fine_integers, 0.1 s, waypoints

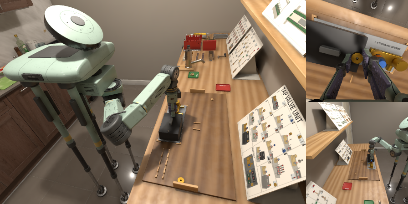R 564 13 100, 0 0 -100, -26 96 0, 26. Base. Camera 723 -694 727, -28 75 -60, 96 26 -12
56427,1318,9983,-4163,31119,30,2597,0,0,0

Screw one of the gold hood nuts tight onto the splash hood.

56454,1344,10021,-3947,31143,26,1215,43,-53,8
